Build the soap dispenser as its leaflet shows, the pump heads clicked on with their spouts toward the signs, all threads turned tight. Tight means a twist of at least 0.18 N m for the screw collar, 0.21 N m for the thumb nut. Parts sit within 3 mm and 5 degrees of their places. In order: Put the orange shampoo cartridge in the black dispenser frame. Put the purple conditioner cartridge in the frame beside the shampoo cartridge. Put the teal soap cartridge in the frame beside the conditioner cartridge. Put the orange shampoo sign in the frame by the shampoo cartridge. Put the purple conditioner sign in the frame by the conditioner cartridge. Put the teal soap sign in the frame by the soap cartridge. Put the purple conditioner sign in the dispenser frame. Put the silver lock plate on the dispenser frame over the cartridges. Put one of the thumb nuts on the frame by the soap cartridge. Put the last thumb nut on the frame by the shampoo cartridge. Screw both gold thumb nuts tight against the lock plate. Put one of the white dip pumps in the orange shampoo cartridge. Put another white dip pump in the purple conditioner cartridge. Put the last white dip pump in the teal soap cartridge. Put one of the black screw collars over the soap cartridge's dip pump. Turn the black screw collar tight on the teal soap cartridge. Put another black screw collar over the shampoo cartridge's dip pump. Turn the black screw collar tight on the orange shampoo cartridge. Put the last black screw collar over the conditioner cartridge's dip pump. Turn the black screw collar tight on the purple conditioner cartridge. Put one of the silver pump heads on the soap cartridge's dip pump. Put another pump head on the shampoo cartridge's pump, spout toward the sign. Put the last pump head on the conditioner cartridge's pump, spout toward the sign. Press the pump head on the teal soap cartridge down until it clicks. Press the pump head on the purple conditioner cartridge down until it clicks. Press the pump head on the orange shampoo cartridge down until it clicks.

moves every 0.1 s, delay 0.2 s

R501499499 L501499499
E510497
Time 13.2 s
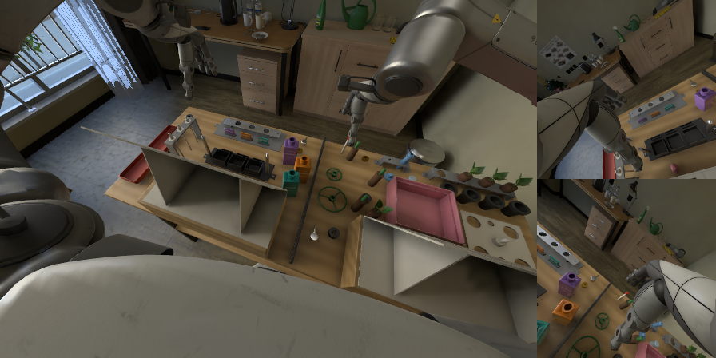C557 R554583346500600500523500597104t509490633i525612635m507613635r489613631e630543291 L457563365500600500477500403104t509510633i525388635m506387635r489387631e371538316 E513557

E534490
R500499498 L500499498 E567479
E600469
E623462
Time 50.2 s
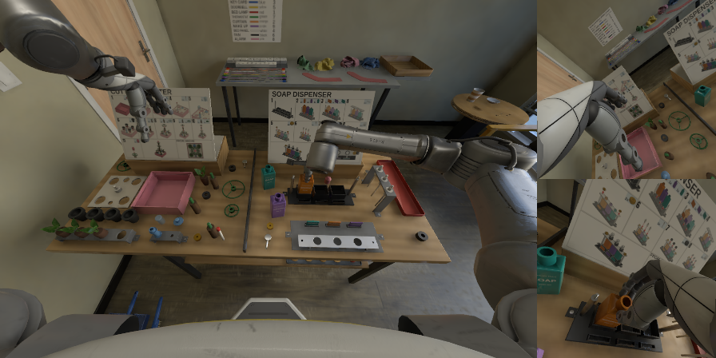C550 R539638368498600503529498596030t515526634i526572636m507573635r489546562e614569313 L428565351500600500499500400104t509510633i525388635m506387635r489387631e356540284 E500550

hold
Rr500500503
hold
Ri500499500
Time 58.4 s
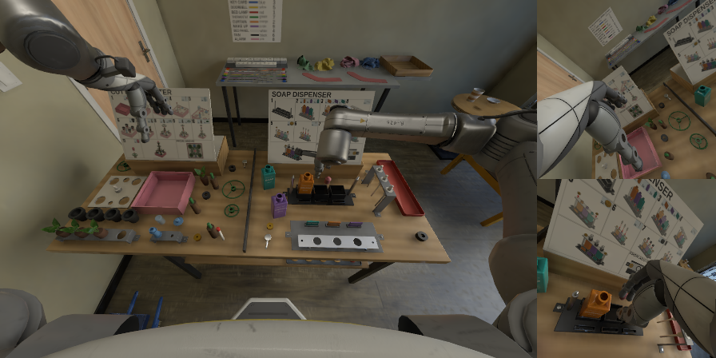C550 R544626361500600500536500593029t515528634i526572636m508575636r489544570e616554314 L428565351500600500499500400104t509510633i525388635m506387635r489387631e355540284 E500550

R447494472500493500500
R452500474500494500500
R459506478500495500500
R477513487
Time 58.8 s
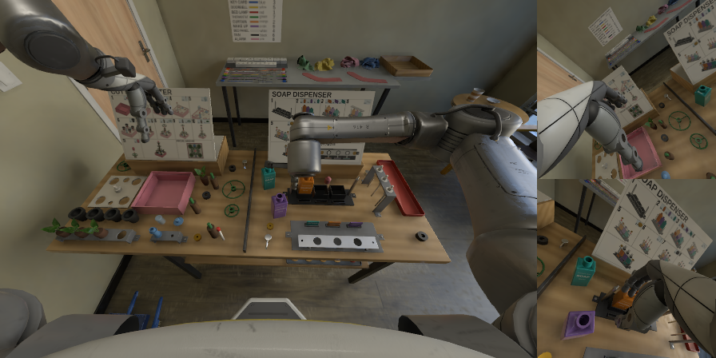C550 R521623349500600500526500596046t514520634i525582635m507582635r489544571e599556324 L428565351500600500499500400104t509510633i525388635m506387635r489387631e356540284 E500550

R494517495
R502512499
R502503499500499501500
R501499499
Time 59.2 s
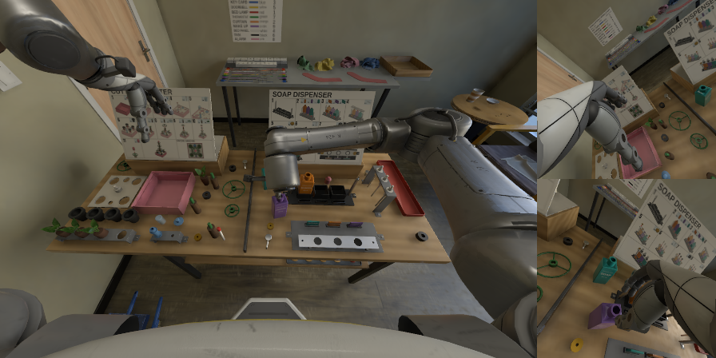C550 R509628344501600500522499598046t513520634i525582635m507582635r489544572e588561328 L428566351500600500499500400104t509510633i525388635m506387635r489387631e356540284 E500550

hold
R501500499t500503500i500498500m500499500
R501506499t501506500i500495500m500495500
R502513499
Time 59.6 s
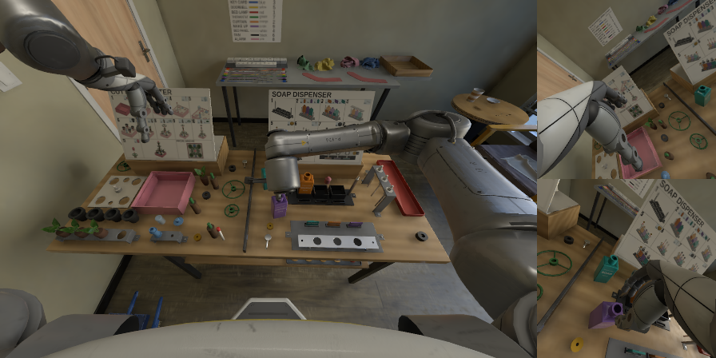C550 R509630344500600500521500598046t513520634i525582635m507582635r489544572e588562328 L428565351500600500499500400104t509510633i525388635m506387635r489387631e356540284 E500550

R502516499t501505500i500495500m500495500
R502516499t501504500i500495500m500495500
R501515499i500495500m500495500
R500513499t501504500i500495500m500495500e500513497
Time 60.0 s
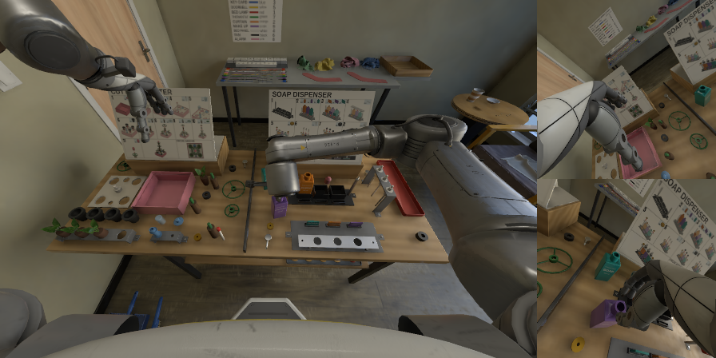C550 R509634344500600500521500598035t514525634i525577635m507577635r489544572e588564328 L428565351500600500499500400104t509510633i525388635m506387635r489387631e356540284 E500550

R501508498t501504500i500495500m500495500e501509498
Ri500495500m500495500
Rt501504500i500495500m500495500
Rt500499500i500495500m499500500
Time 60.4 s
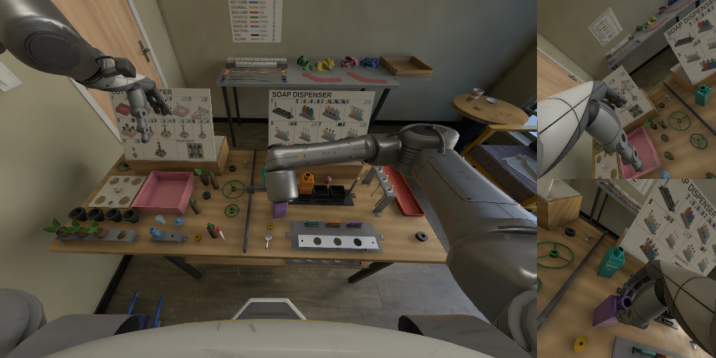C550 R509640344500600500521500598025t515530634i525570635m507571635r489544572e588569327 L428566351500600500499500400104t509510633i525388635m506387635r489387631e356540284 E500550

Ri500497500m500501500
Rt501512497i499495498m500494498r500500499
Rt503525492i498491496m500488495r500500497
Rt502521494i499493497m499490496
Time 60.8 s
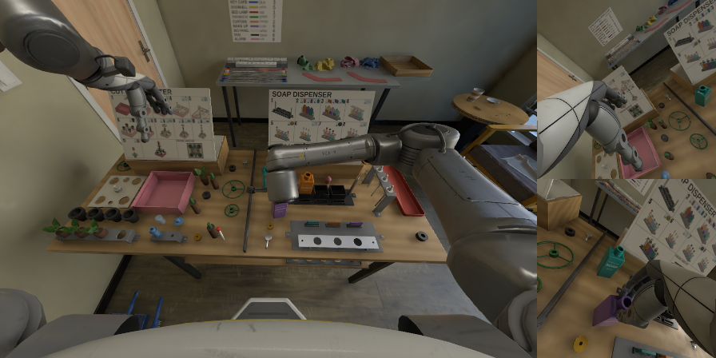C550 R509640344500600500521500598023t515529634i526566636m507569636r489544572e588568327 L428565351500600500499500400104t509510633i525388635m506387635r489387631e356540284 E500550

Rt502520494i499492497m499490496r500500497
Rt502521494i499491497m499489496r500500497
R501497499t502521493r500500497
R501489499t502521493i498491497r500500497
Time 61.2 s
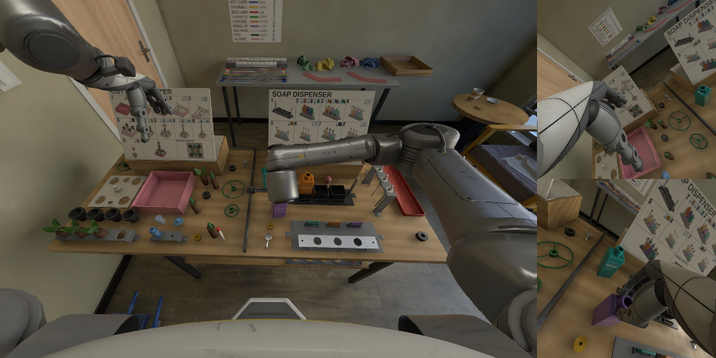C550 R509640344500600500521500598019t516532634i526566635m506568635r489544569e588568327 L428565351500600500499500400104t509510633i525388635m506387635r489387631e356540284 E500550

R501477499t502522493i498490497m500488495r500501497
R500462499t502522493r500501497
R500450499t502523492i498489496m500487494r500501497
R502444500t502526490i498488495m500486493r500501497
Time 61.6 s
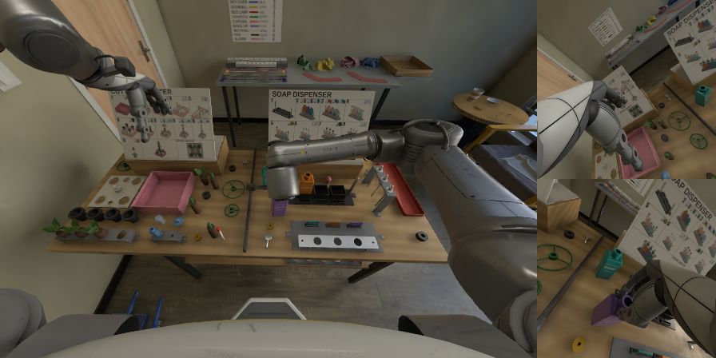C550 R510635344500600500521500598018t516533634i526566635m506568636r489544565e589565327 L428565351500600500499500400104t509510633i525388635m506387635r489387631e356540284 E500550

R505443501499501500500t503529489i497486495m499485493e506469500
R513446505499502500500t503529488r500501498e515469497
R524451510500504500500t502529488r500501499e522470492 Le501501502
R535460516500506500500t502528489
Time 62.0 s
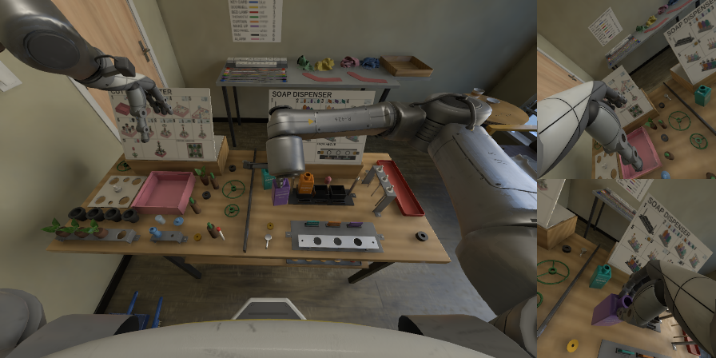C550 R510613344500600500522500598018t516533634i526565635m507568635r489545561e590552329 L428565351500600500499500400104t509510633i525388635m506387635r489387631e356540284 E500550

R543471520500507500500t502528489
R548482523500508500500t502528489
R551490524500509500500t502528489
R552497524500509500500t502528489
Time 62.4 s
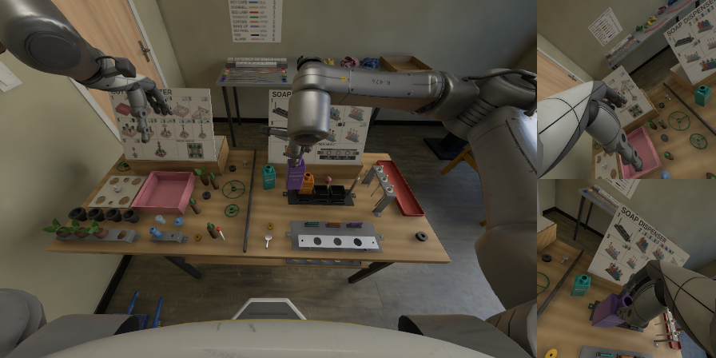C550 R524596351500600500529500596018t516533634i525566635m505568635r489546560e603541323 L428566351500600500499500400104t509510633i525388635m506387635r489387631e356540284 E500550

R550504524500508499500t501528489
R547516523501508499500t501528489
R541527519501507500500t501528489
R527541512501505500500t501528489
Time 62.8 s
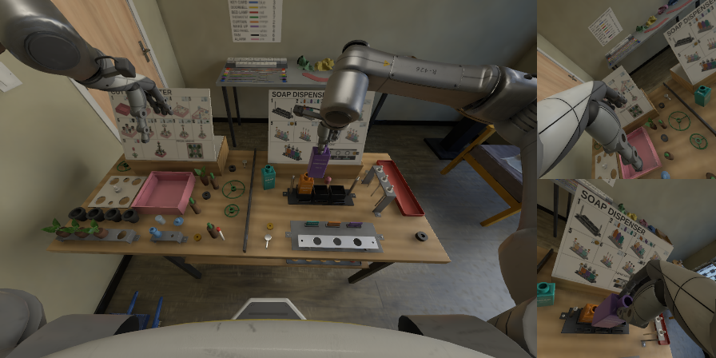C550 R545594362500600499541501591018t516533634i525566635m505568635r489546560e618539312 L428566351500600500499500400104t509510633i525388635m506387635r489387631e355540284 E500550

R514550505t501528489
R504551501t501528489
R500545499t501528489
R499533498t500528489
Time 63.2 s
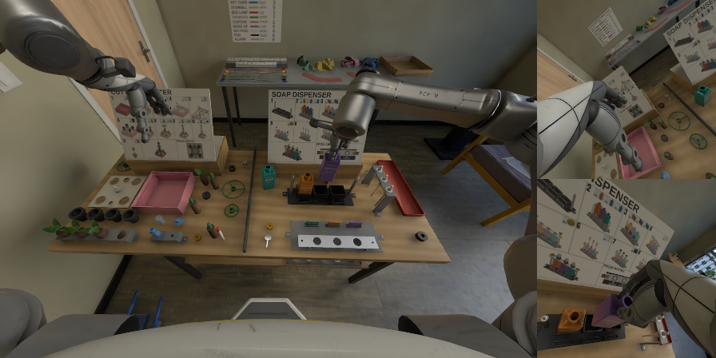C550 R557611368500600500548500588018t516533634i525566635m505568635r489546560e623546308 L428566351500600500499500400104t509510633i525388635m506387635r489387631e355540284 E500550

R499521498t500527489i498485494
R500510498t500527489
Rt500527489
Rt500528490i498486495
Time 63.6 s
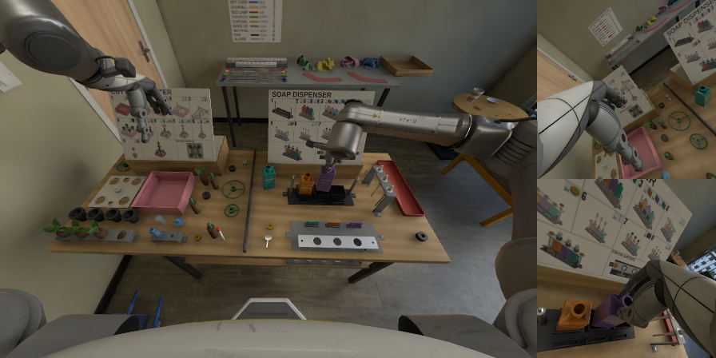C550 R557626368500600500548500588018t516533633i525566635m505568635r489546560e622554309 L428566351500600500499500400104t509510633i525388635m506387635r489387631e355540283 E500550

Rt500528490
Rt500528490
Rt499528489
Rt499528489
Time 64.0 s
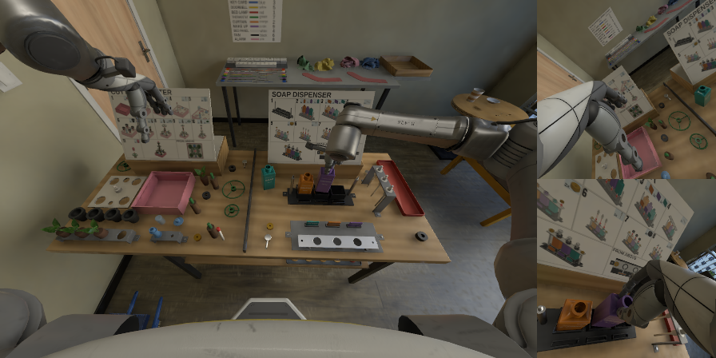C550 R557627368500600500548500588018t516533634i525566635m505568635r489546560e622555309 L428566351500600500499500400104t509510633i525388635m506387635r489387631e355540284 E500550

R500499499500497500500t499528489
R500499498501494499500t499528489m501485493
R500499498501492499500t499528489
R500500498501492499500t499528489
R500502498t499528489
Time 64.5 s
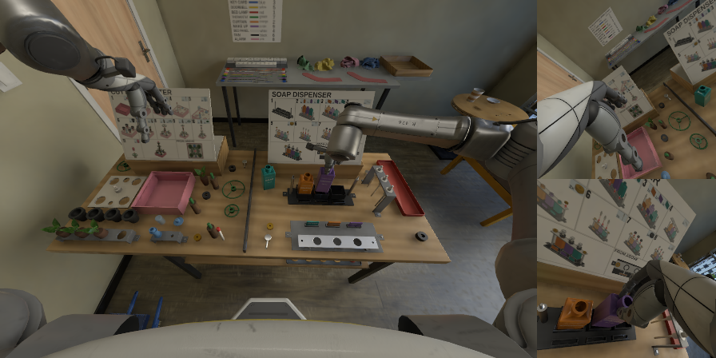C550 R557627368501600501544499590018t516533634i525566635m506568635r489546560e623555308 L428566351500600500499500400104t509510633i525388635m506387635r489387631e355540284 E500550

R500505498t499528489
R500510499t499528489
R501514499t499528489
R501517499t499528489
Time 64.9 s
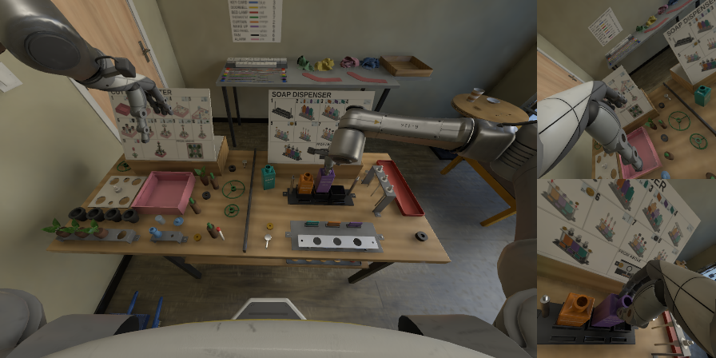C550 R557628367502600502537498593018t516533634i526565635m508568635r489546560e624555307 L428566351500600500499500400104t509510633i525388635m506387635r489387631e355540284 E500550

R501518499t499528489
R501521498500499500500t499528489
R501521499t499528489
R502521499t499528490
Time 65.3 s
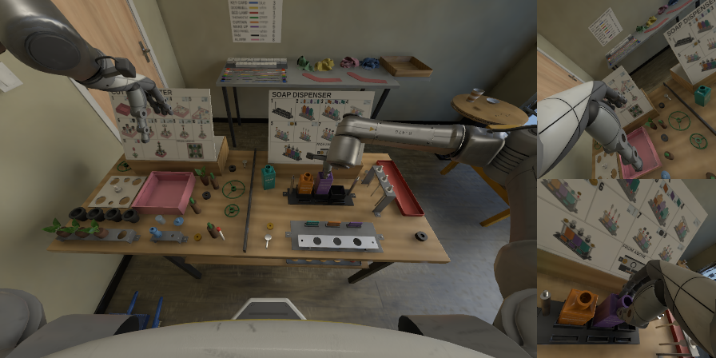C550 R557634368501600502538498593018t516533634i526565635m508568635r489546560e623558308 L428566351500600500499500400104t509510633i525388635m506387635r489387631e356540284 E500550

R502520499t499528490
R502517498t503530489
R502516499t503530489
R502512499t503529489
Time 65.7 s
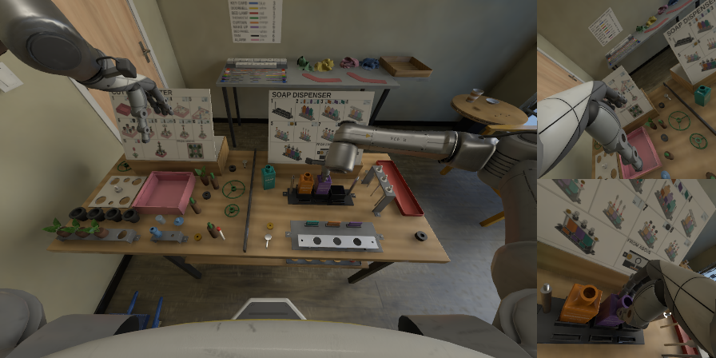C550 R557639369501600502537498593018t516532633i525565635m508567635r489546560e623561309 L428566351500600500499500400104t509510633i525388635m506387635r489387631e356540285 E500550

R502507499t503529489m498486494
R502503499t503529489
R502499499t503529489
R502498498t503529489
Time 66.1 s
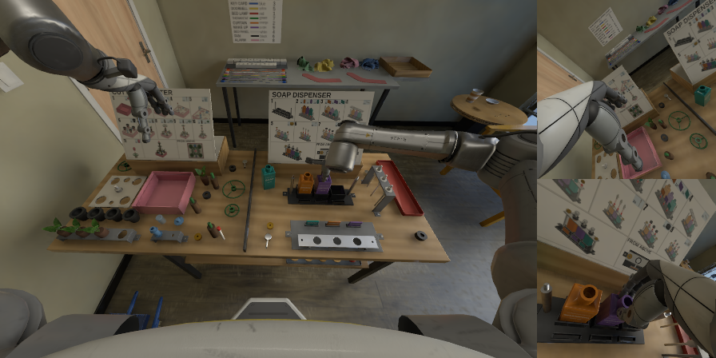C550 R557639369501600501537498593018t516532633i525565635m507567634r489546560e623561308 L428566352500600500499500400104t509510633i525388635m506387635r489387631e356540285 E500550

R501498498t503529489
Rt503529489
Rt503529489
Rt502522493i498489497m500489496
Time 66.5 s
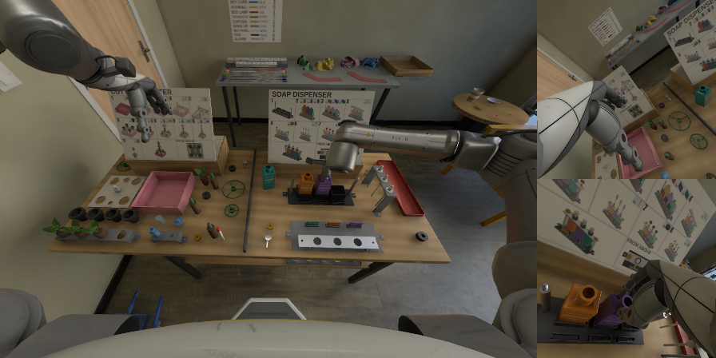C550 R557638367501600502537498593018t516533633i525565635m506567635r489546560e623560307 L428566351500600500499500400104t509510633i525388635m506387635r489387631e356540284 E500550

Rt500508498i499496499m500496499
Rt500499500i500500499m500500499
Ri500500499m500500499
Rt500499500i500501500m500501500
Rm500501500
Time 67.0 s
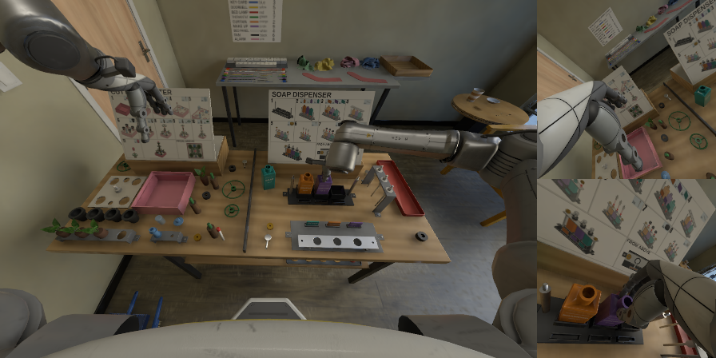C550 R557638367501600502537498593021t515531634i526567635m506569635r489546560e623560307 L428566351500600500499500400104t509510633i525388635m506387635r489387631e355540284 E500550

Rt500498500i500503500m500503500
Rt499494500i500509500m500507500r500499503
Rt499491500i500513500m501510500r500499506
Rt499491500i500512500m501509500
Ri500506500r500499506
Rr500499505
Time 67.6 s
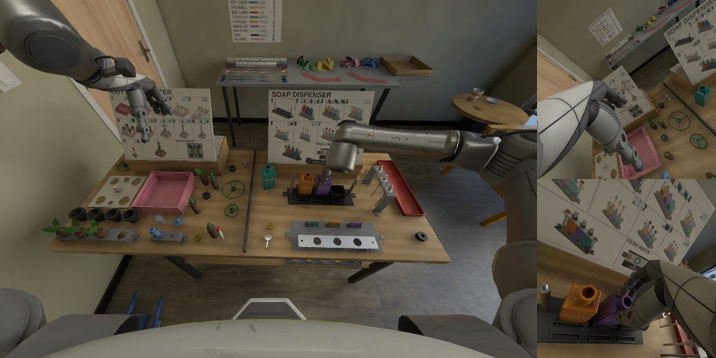C550 R557638367501600502537498593034t514525634i526576635m506576635r489545563e623560307 L428566351500600500499500400104t509510633i525388635m506387635r489387631e355540284 E500550

Rr500498505
hold
hold
hold
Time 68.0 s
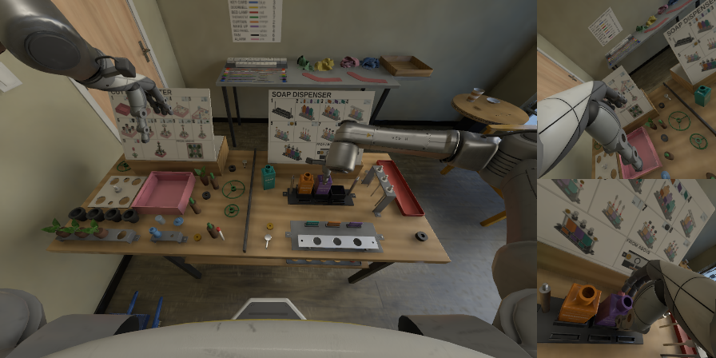C550 R557638367501600502537498593046t514520634i526582635m507581635r489544570e623560307 L428566351500600500499500400104t509510633i525388635m506387635r489387631e355540284 E500550

R501497499
R500488499
R497479500
R482476503500501500500
R465477507
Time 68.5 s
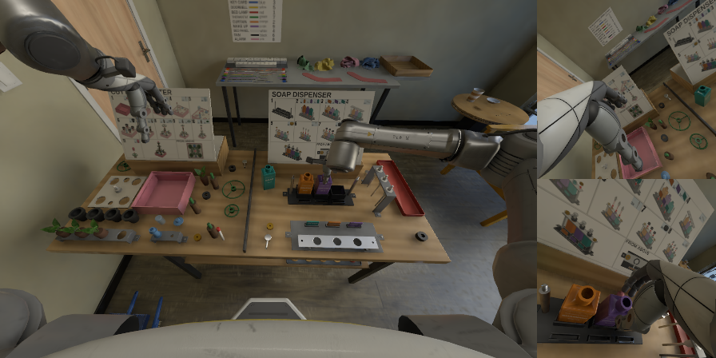C550 R557636367501600502537498593046t514520634i526582635m507581635r489543571e623559307 L428566351500600500499500400104t509510633i525388635m506387635r489387631e355540284 E500550

R450484511499501500500
R442490513499501500500
R438492513499501501500
R439491512500502501500
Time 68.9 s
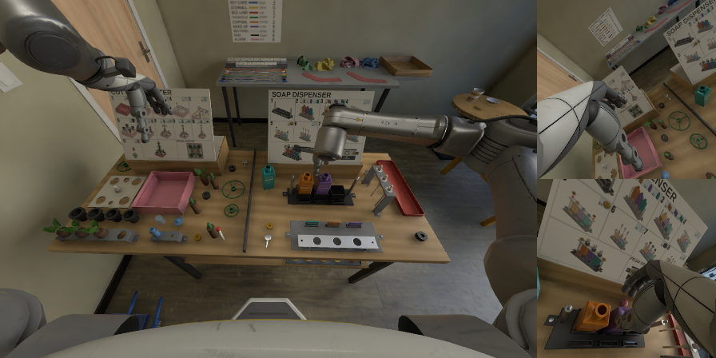C550 R544627371501600501538498592046t514520634i526582635m507581635r489543571e613557316 L428566351500600500499500400104t509510633i525388635m506387635r489387631e355540284 E500550

R440491512e444507523
R442493512500501500500
R447498511500501501500
R455504509500501501500
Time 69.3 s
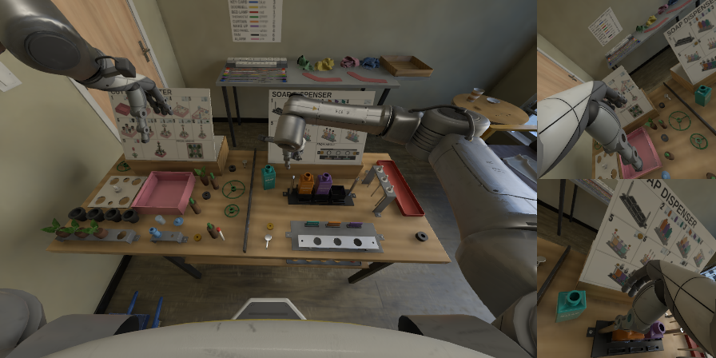C550 R518624377501600500540500592046t514520634i526582635m507581635r489543571e590559328 L428566351500600500499500400104t509510633i525388635m506387635r489387631e356540283 E500550

R474513505
R492517501
R502512499
hold
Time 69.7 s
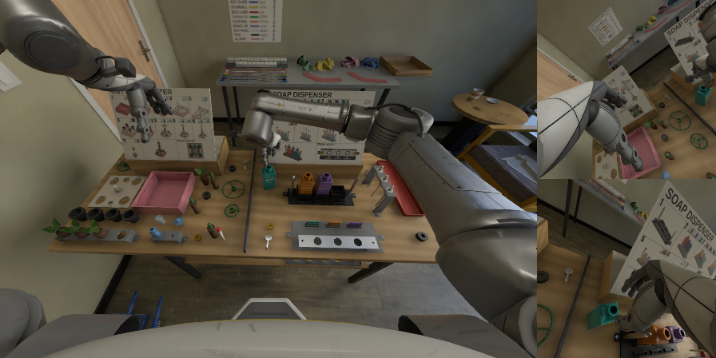C550 R499626381501600499541501591046t514520634i526582635m507581635r489543571e571561332 L428566351500600500499500400104t509510633i525388635m506387635r489387631e356540284 E500550

hold
hold
R501506499t500501500i500498500m500499500
R502514499501500500500t501504500i500495500m500496500
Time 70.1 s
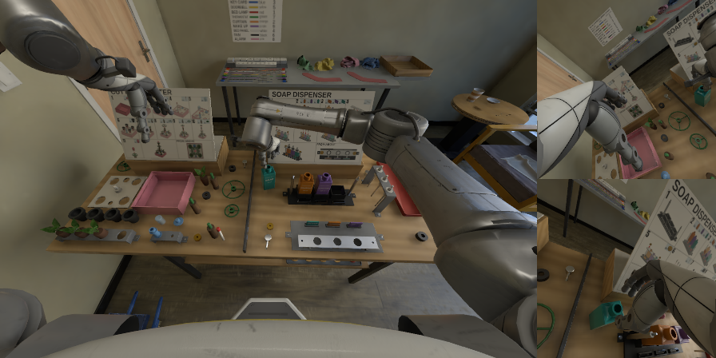C550 R498629381500600499541501591046t514520634i526582635m507581635r489543571e570563332 L428566351500600500499500400104t509510633i525388635m506387635r489387631e356540284 E500550

R503517499
R502516499t501504500i500495500m500496500
R501515499t501503500i500495500m500496500e499513497
R501513498t500503500i500495500m500496500
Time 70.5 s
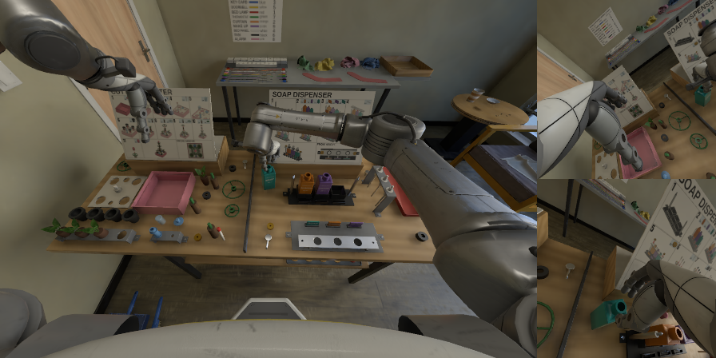C550 R499634381500600500541500591040t514522634i526578635m507578635r489543571e571566332 L428566351500600500499500400104t509510633i525388635m506387635r489387631e356540284 E500550

R501507498t500503500i500495500m500496500
R501502499t500503500i500495500m500496500
Rt500503500i500495500m500496500
Rt500503500i500495500m500496500
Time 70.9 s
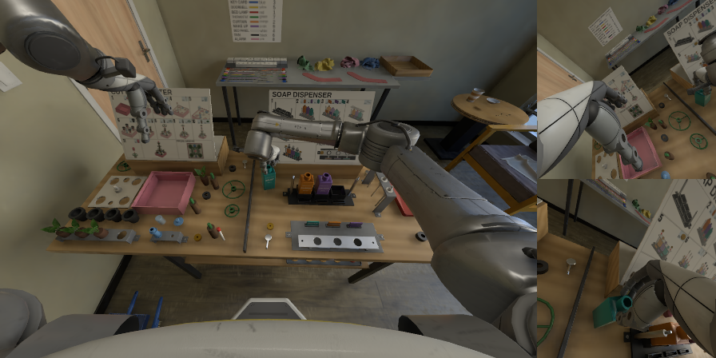C550 R499640381500600500541500591031t515526634i526572635m506574635r489543571e570570331 L428566351500600500499500400104t509510633i525388635m506387635r489387631e356540284 E500550

Rt500503500i500495500m500496500
Rt501503500i500495500m500496500
Rt500499500i500497500m500496500
Rt500506499i499497499m500498499
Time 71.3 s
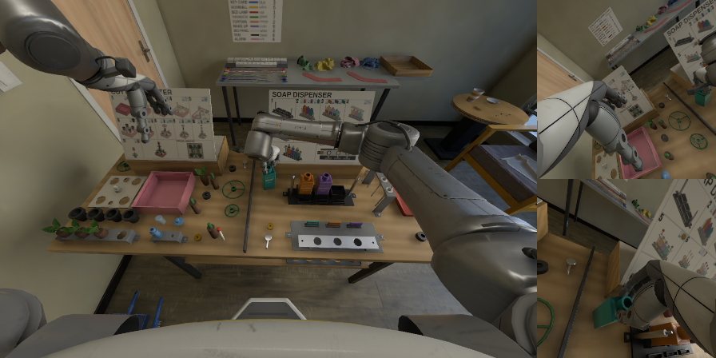C550 R499640381500600500541500591023t515529634i526566636m506569635r489543571e570570331 L428566351500600500499500400104t509510633i525388635m506387635r489387631e356540284 E500550

Rt502518495i498492497m500494497r500501497
Rt503530490i498488495m500489495r500500497
Rt503530489i498486494m499487494r500500497
Rt503530489i497484494m499486494r500500497
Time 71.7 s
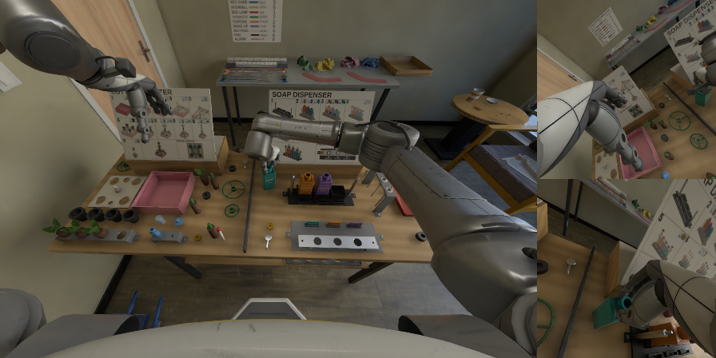C550 R499640381500600500541500591019t515530634i525564635m507567635r489544570e570570331 L428566351500600500499500400104t509510633i525388635m506387635r489387631e356540284 E500550

R501497499t503529489r500500497
R501488499t503529490m500485494r500500497
R503476497t503529489r500501497
R509461493500502500500t502529489m500485493r500501497
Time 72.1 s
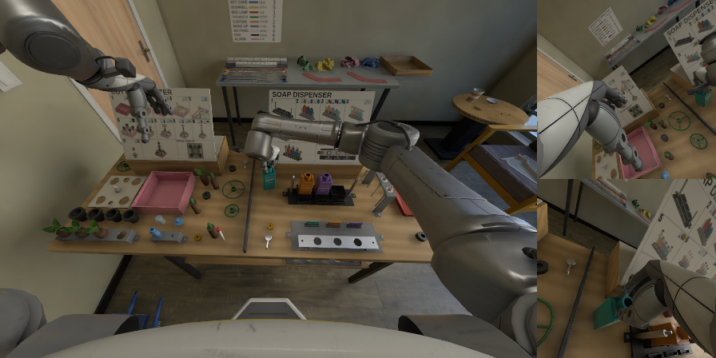C550 R499640381500600500541500591017t516532633i526563635m506567635r489544566e570570331 L428566351500600500499500400104t509510633i525388635m506387635r489387631e356540284 E500550

R515451488500503500500t502528489r500501497
R519446485500504500500t502528489r500501497e517473501
R521445484500505500500t502528489e520474499
R526447484499506500500t502528489r500501499e522462498
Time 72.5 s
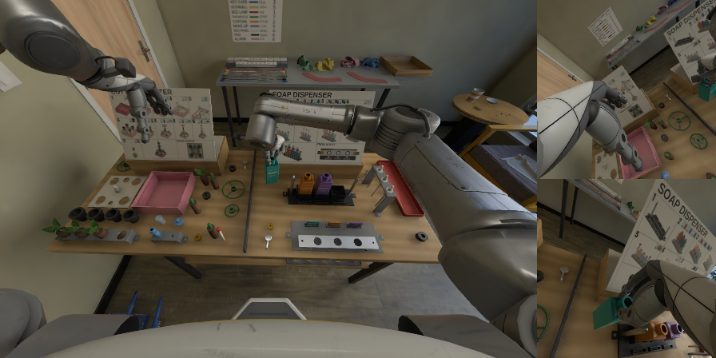C550 R503623378500600501544499590017t516532634i526563635m506567635r489545562e575561332 L428566351500600500499500400104t509510633i525388635m506387635r489387631e356540283 E500550

R532451485499506499500t502528489r500501499e524459495 Le501501502
R540459487499506499500t502528489e531459490
R548467489499506500500t502528489e537464485
R555476491499506500500t502528489
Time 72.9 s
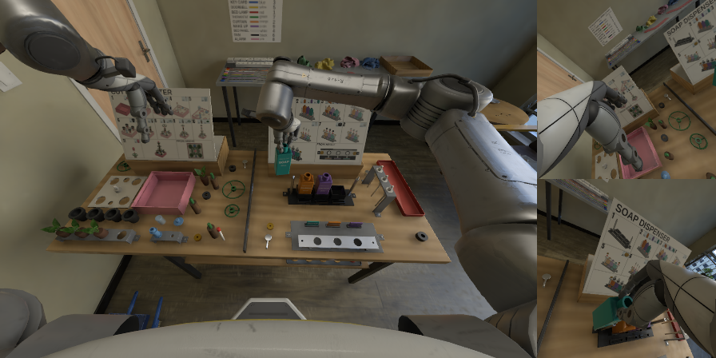C550 R515601372500600501551499586017t516532633i526563635m506567635r489546560e585546330 L428566351500600500499500400104t509510633i525388635m506387635r489387631e356540284 E500550

R559484493499506499500t502528490
R560490495499506499500t501528490
R560496497499505500500t501528489
R561502497500505500500t501528489
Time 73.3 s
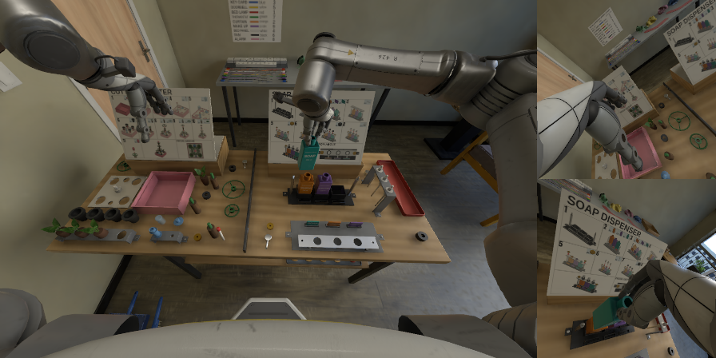C550 R537592369500600501558499581017t516532634i526563635m506567635r489546560e603534322 L428565351500600500499500400104t509510633i525388635m506387635r489387631e356540284 E500550

R560507497500505499500t501528489
R556516497500505499500t501528489
R550526498500504500500t501528489
R536539498500503500500t501528489
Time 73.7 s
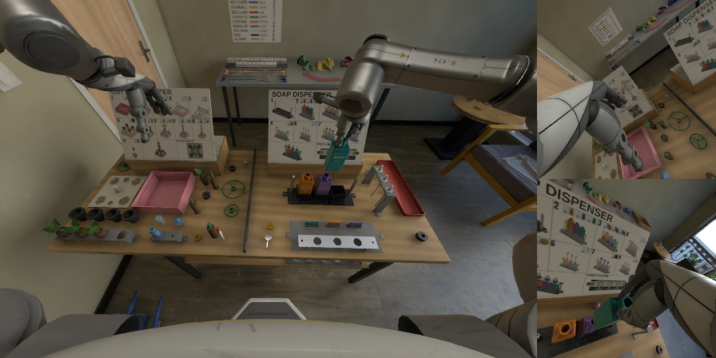C550 R563594368500600501564499577017t516532634i526563635m506567635r489546560e621533309 L428565351500600500499500400104t509510633i525388635m506387635r489387631e355540284 E500550

R521549499500502499500t501528489
R508552499t501528490
R501549499t501528490
R499536498t501528490
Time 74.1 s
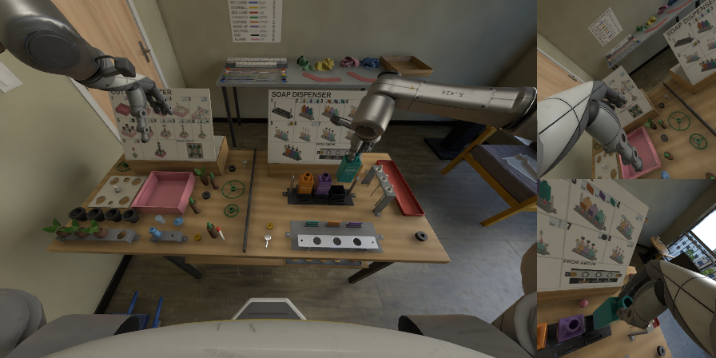C550 R576613367501600500567500574017t516532633i526563635m506567635r489546560e629540301 L428565351500600500499500400104t509510633i525388635m506387635r489387631e355540284 E500550

R499522498t500528489
R500509498t500528489
R500503498t500528489i497486494
Rt500528489
